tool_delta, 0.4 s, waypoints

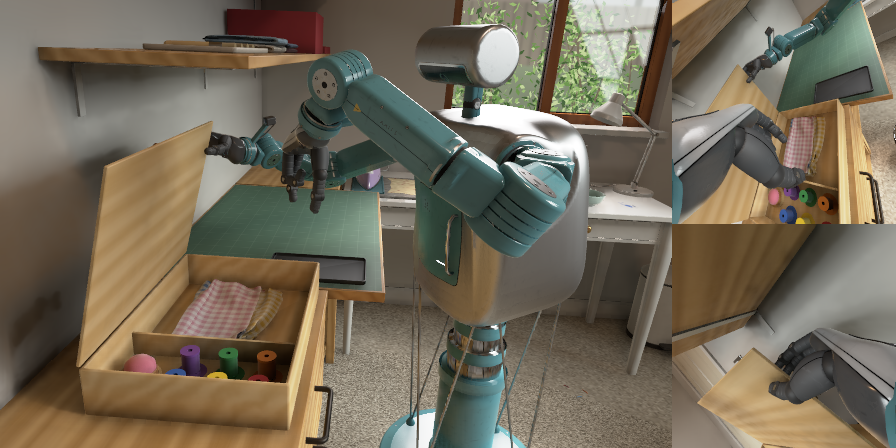R -274 204 1051, -7 0 -100, -98 -21 6, 16, tips 15 31 124, 24 62 125, 6 62 125. L -43 229 790, 0 100 0, 60 0 -80, 31, tips 15 -15 125, 15 -79 125, 7 -43 74. Base. Camera 532, 1 32 95, 100 -4 0

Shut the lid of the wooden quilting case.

R498473500501501489499t500501500i499499500m500500500 L500499501500500499499t500500500i500500500m500500500 B500501500
